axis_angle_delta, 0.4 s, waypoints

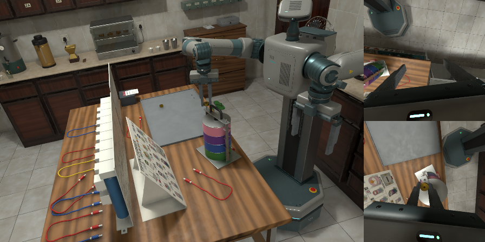R 607 -5 280, 0 0 -100, -82 58 0, 26. L 506 502 305, 0 0 -100, 0 100 0, 128. Base. Camera 1219 963 915, -37 -76 -53, -86 49 -11

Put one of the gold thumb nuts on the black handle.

right position: -0.1 0.1 -0.1; rotation: 0.56 0.27 0.79 0.3; gripper: 0.0
left position: 0.0 0.0 0.0; rotation: 0.63 -0.77 0.03 0.1
base: 0.0 0.0 0.0
